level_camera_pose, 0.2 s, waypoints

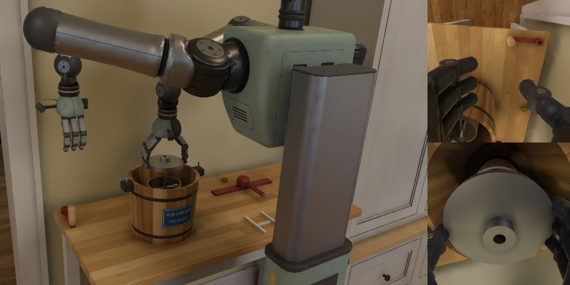R -120 554 1319, -2 100 4, -95 -1 -31, 111, tips 0 -64 146, 23 61 147, 0 64 147, -23 59 147. L -402 491 1265, -1 100 -1, -53 1 85, 45, tips 0 32 145, 23 -31 147, 0 -31 147, -23 -31 147. Base. Camera 806, 2 35 94, 100 -6 0
R470639580498600504405499469111t500500500i500500500m500500500r500500500 L400623566499600499447501585045t500500500i500500500m500500500r500500500 B500500500

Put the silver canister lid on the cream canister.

R470640580498600504405499469096t500517502i500491501m500492501r500491501 L400623566500600499448501585045m500501500r500501500
